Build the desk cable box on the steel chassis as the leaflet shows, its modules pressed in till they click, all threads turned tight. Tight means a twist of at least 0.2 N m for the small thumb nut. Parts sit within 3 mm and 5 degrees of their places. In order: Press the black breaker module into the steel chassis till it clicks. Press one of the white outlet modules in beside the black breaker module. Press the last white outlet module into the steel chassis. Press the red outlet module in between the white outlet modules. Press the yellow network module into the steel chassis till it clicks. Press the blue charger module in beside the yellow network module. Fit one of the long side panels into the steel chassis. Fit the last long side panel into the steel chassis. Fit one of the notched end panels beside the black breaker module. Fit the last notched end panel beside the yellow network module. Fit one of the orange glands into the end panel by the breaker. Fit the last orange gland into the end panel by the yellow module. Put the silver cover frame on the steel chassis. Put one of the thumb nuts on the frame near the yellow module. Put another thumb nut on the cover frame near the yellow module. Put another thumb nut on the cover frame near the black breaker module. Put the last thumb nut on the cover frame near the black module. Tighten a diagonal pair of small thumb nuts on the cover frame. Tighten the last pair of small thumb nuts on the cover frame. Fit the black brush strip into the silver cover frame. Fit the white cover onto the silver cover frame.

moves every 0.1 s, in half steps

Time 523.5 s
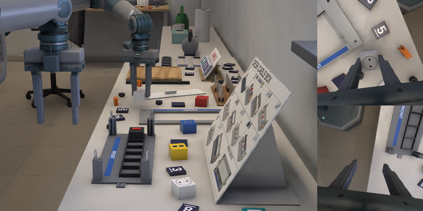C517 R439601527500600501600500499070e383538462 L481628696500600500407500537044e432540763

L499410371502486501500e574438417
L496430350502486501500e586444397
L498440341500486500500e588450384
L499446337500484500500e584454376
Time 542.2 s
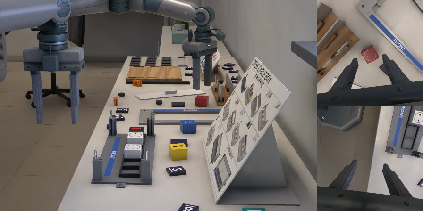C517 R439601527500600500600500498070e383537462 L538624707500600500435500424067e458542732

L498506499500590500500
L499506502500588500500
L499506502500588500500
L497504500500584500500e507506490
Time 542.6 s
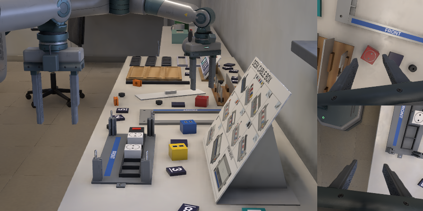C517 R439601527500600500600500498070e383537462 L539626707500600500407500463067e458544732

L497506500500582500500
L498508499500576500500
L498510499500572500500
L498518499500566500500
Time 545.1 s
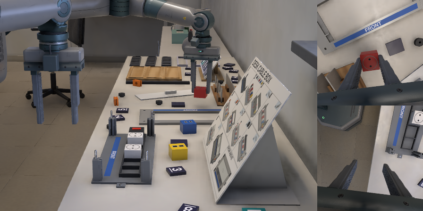C517 R439601527500600500600500498070e383537462 L536626702500600500403500525044e458546732

L441418377500492500500e500440486
L430438357500492500500e506448475
L428448350499492502500e511456464
L426452346499492502500e515460454
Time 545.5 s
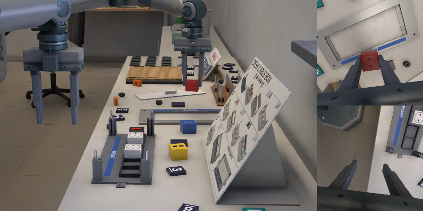C517 R439601527500600500600500498070e383537462 L526616680501600501402500521044e458536730

L425454343499492502500e519460442
L425456343499492502500
L425460343499492502500
L423470342499492502500
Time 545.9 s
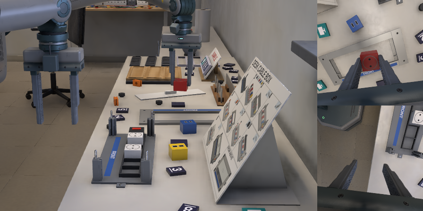C517 R439601527500600500600500498070e383537462 L516610658500600501401500517044e460529721

L423480342499492502500
L423494342499492502500e526482398
L423504342498492499500
L425514341498490499500
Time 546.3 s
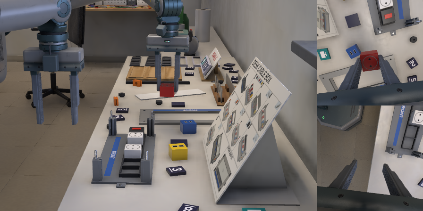C517 R439601527500600500600500498070e383537462 L505608633500600501401500512044e464526706

L423520342
L425524343497492500500
L425526343497492500500e512510366
L424530345499490502500e505512359
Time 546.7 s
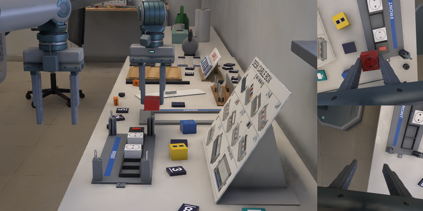C517 R439601527500600500600500498070e383537463 L491612605500600500400500507044e467526687

L426536349500492500500
L435558370498492499500
L450580398498492499500
L468586438
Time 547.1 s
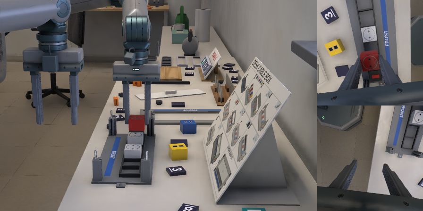C517 R438601526500600500600500498070e383537463 L482622584500600501400500502044e467530666

L483576468
L493552490
L496532499
hold
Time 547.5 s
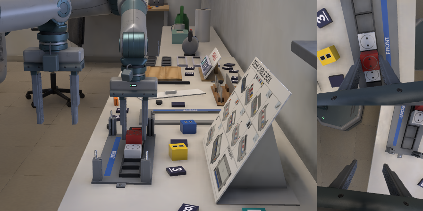C517 R439601527500600500600500498070e383537463 L480631582500600500400500501044e467537662

hold
L499500502
hold
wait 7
L499502504
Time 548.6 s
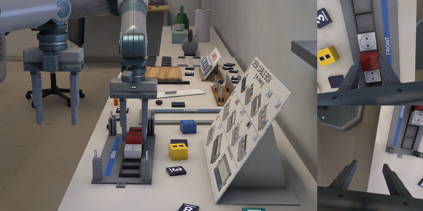C517 R439601527500600500600500498070e383537463 L481632582500600500400500501044e468537661

L498508506
L498516506
L499522504
L498526503
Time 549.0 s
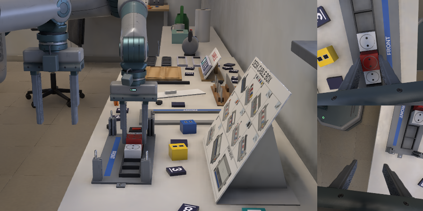C517 R439601527500600500600500498070e383537463 L481634582500600500400500501044e468539662

L499526502
L499526504
L499524504
L499522504
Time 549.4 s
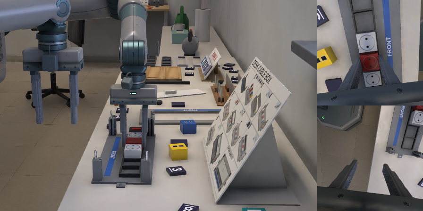C517 R438601527500600500600500498070e383537463 L481637582500600500400500501044e468540661

L499516504
L499504504
L499496504
L499494504
hold
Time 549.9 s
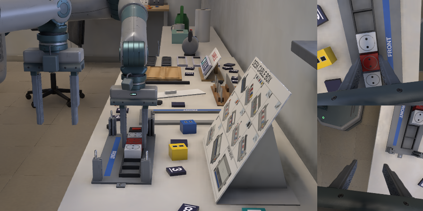C517 R439601527500600500600500498070e383537463 L481637582500600500400500501044e468541661

hold
L499496504
L500498503500500500514
hold
hold
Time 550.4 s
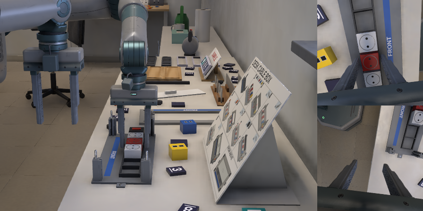C517 R439601527500600500600500498070e383537463 L481637582500600500400500501058e468541662

hold
hold
hold
L498472503
R504500505500504500497 L497444508
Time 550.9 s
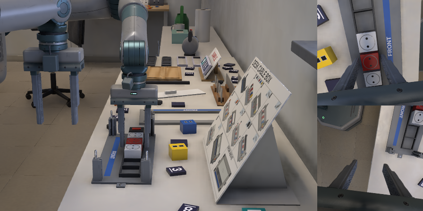C517 R439601527500600500600500498070e383537463 L481635582500600500400500501058e468541662

R530508524500518500500 L493412530
R562518544500534500500 L486398561e496426564
R593528566500550500500 L480408601
R615534580500560500500e629484567 L474432633500500500512
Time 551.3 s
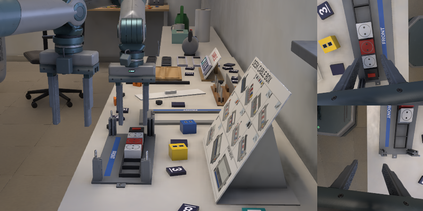C517 R448604533500600500598500480067e392536466 L479621592500600500400500501058e468530670

R622538587500566500500 L470454653
R628540589498568499500 L465464662
R628540589500568497500 L464468664
R628540589500570497500 L464468664e467474653
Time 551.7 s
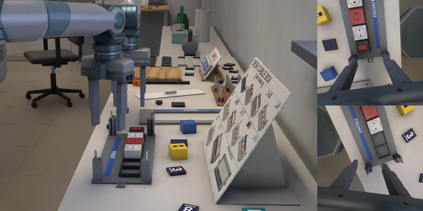C517 R469610546499600500584501446067e413535479 L474615616501600499400501501070e466523695

R628540589500570497500 L466470665e457478656
R630540590500570497500 L466470665e447482656
R631540589500570497500 L465470666e437490661
R630540590500568497500 L465470666e427498657
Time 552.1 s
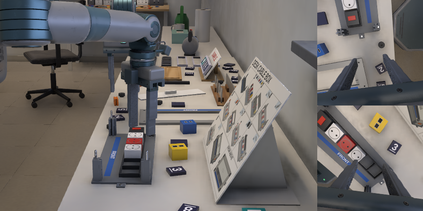C517 R489617560499600500558501418067e431537496 L470610642501600499400501501070e458519720

R624538584500566497500 L465470666e417504654
R613536579500562497500 L464470664e406510652
R592528563500552497500 L464470664e397518648
R570522547501540496500 L465470662e390526640
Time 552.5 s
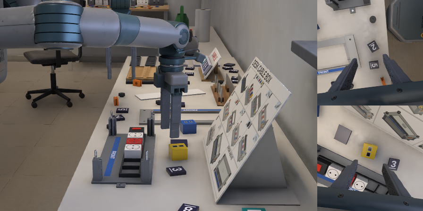C517 R507623572498600500529500404067e444541514 L465606668501600499400501501070e443520745

R545512530501524496500 L466472655e387530628
R526506516501514496500 L468474644
L471478620
R504500501 L479482595
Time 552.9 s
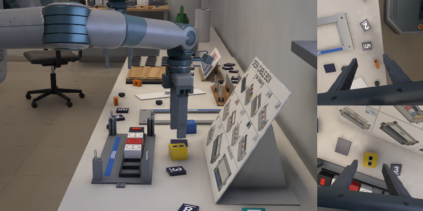C517 R511624575500600500521500402067e447543521 L460602690501600499400501501070e425525765

L485488558
R500500497500500500500 L492494531
hold
hold
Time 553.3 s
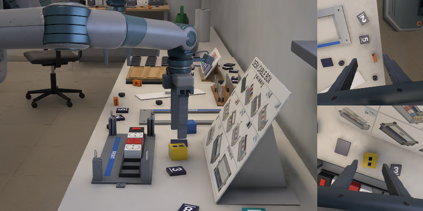C517 R512624575500600500521500402067e447543521 L459601696500600499400500501070e419528770

hold
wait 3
L497498493
hold
hold
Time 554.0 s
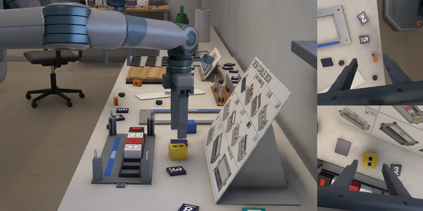C517 R512624575500600500521500402067e447543521 L459601695500600500400500501070e419528770

hold
hold
R497522500
R497548500
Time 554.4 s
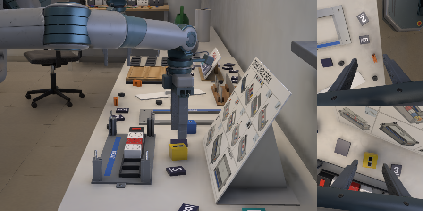C517 R512625575500600500521500402067e447543521 L459601695500600500400500501070e419528770

R496566499
R496566499
R496556499
R497542500
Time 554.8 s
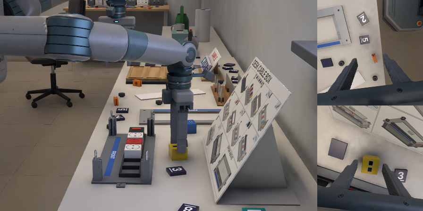C517 R512636575500600500521500402067e448549521 L459601695500600500400500501070e419528770

R497526500
R498512499
hold
hold
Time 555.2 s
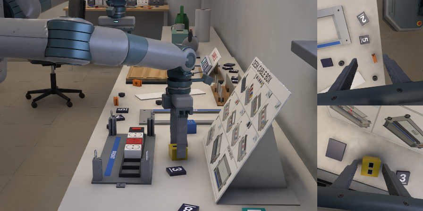C517 R512638575500600500521500402067e448551522 L459601695500600500400500501070e419528770

R498500499500500500460
R498498499500500500460
R498498499500500500460
R498498499501500498490
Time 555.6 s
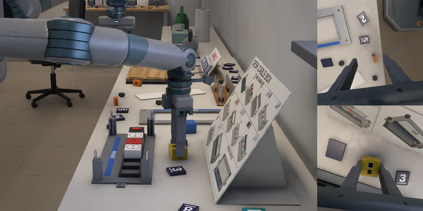C517 R512638575500600500521500402044e448551522 L459601695500600500400500501070e419528770

R498498499501500498490
R497498498500500500490
hold
hold
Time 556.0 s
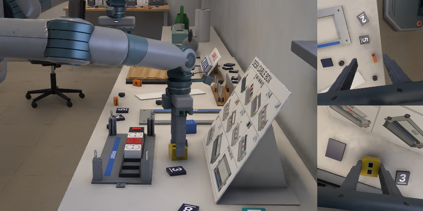C517 R512638575500600500521500402044e448551522 L459601695500600500400500501070e419528770

hold
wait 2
R498474499
R495450497501494498500
R484420484501470498500e486452475
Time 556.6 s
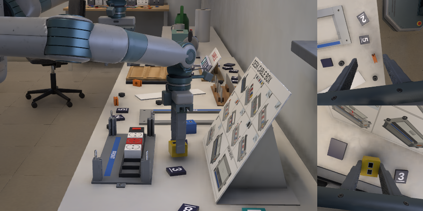C517 R511634575500600500522500402044e448550521 L459601695500600500400500501070e419528770

R466406466500440500500
R441416441500418500500
R420436423499406502500
R407458409499402502500
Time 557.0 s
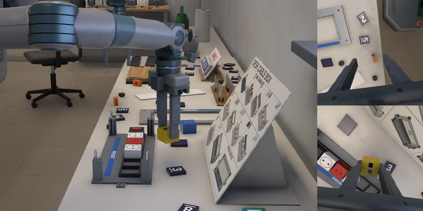C517 R503622567501600500561499421044e442541511 L459601695500600500400500501070e419528770

R400470402500400503500
R399478401500400503500
R400488402500402503500
R411518414499404502500e427512416
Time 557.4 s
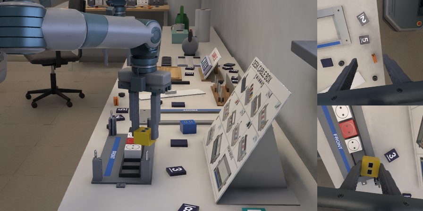C517 R487619551501600500593499464044e429540493 L459601695500600500400500501070e419528770

R428548429499410502500
R451568455499434502500
R473568476
R489550492
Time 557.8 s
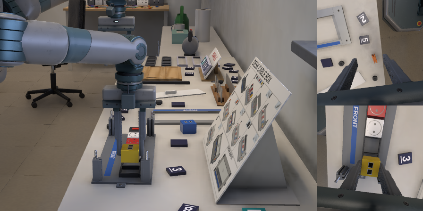C517 R480629544500600500600500497044e421544484 L459601695500600500400500501070e419528770

R495530497
R497514498
hold
hold
